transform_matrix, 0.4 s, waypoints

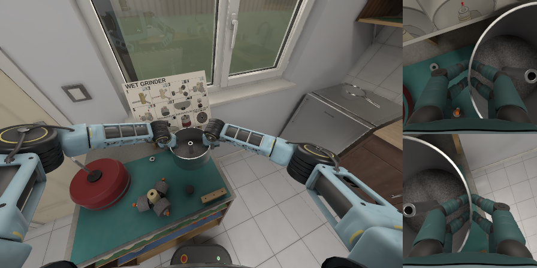R 594 -51 978, 42 2 -91, 4 -100 0, 0, tips 18 -6 129, 19 6 130, -19 7 130, -19 -5 130. L 585 158 978, 42 2 -91, 5 -100 0, 0, tips 18 7 130, 19 -6 131, -19 -6 131, -19 6 130. Base. Camera 139 0 1542, 68 -1 -73, -1 -100 0
right matrix: 0.906 0.044 0.420 0.594 0.040 -0.999 0.019 -0.051 0.421 -0.001 -0.907 0.978; gripper: 0.000; thumb: 0.018 -0.006 0.129; index: 0.019 0.006 0.130; middle: -0.019 0.007 0.130; ring: -0.019 -0.005 0.130
left matrix: 0.906 0.047 0.421 0.585 0.043 -0.999 0.021 0.158 0.421 -0.001 -0.907 0.978; gripper: 0.000; thumb: 0.018 0.007 0.130; index: 0.019 -0.006 0.131; middle: -0.019 -0.006 0.131; ring: -0.019 0.006 0.130
base: 0.000 0.000 0.000

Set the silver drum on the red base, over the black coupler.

right matrix: 0.907 0.043 0.419 0.589 0.039 -0.999 0.018 -0.052 0.420 0.000 -0.908 1.159; thumb: 0.019 0.017 0.114; index: 0.019 -0.031 0.100; middle: -0.019 -0.029 0.101; ring: -0.019 0.031 0.100
left matrix: 0.906 0.047 0.420 0.577 0.042 -0.999 0.020 0.156 0.421 0.000 -0.907 1.159; thumb: 0.019 -0.019 0.113; index: 0.019 0.032 0.099; middle: -0.019 0.032 0.101; ring: -0.019 -0.030 0.101
